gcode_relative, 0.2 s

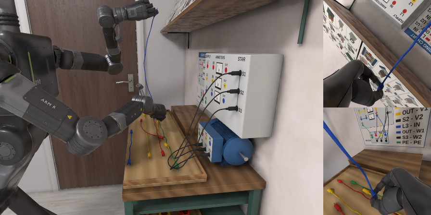R 487 237 89, -16 73 -67, 97 26 4, 2, tips 15 33 124, 16 56 125, 7 44 69, -10 40 61, -21 40 55. L 497 251 587, 75 63 21, -65 76 0, 1, tips 13 -35 124, 16 -58 126, 7 -44 66, -10 -42 59, -21 -40 53. Base. Camera 415 -754 418, 11 96 -28, 99 -11 -1

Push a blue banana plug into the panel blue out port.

T1 G91 G1 X0.3 Y-0.2 Z10.2 A0.0 B-0.2 C0.0 S0.0
T1 M100 (middle) 0.0 0.1 -1.4
T1 M100 (ring) 0.1 0.5 -1.4
T1 M100 (little) -0.4 0.0 -1.1
T2 G91 G1 X0.0 Y0.0 Z0.0 A0.0 B0.0 C0.0 S0.0
